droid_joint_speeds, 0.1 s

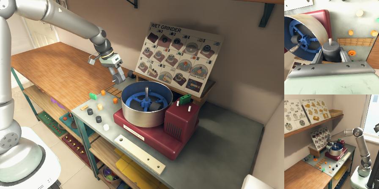R joints -15 18 -9 106 -20 47 19, 554 -3 1056, 21 -27 -94, 4 96 -27, 53. Torso joints 537. Base. Camera 64 -556 1494, 62 50 -60, 63 -78 0

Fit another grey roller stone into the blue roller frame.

[0.37, -0.18, -0.18, 0.07, 0.26, 0.06, -0.08, 0.61, 0.000, 0.000, 0.000, 0.00]
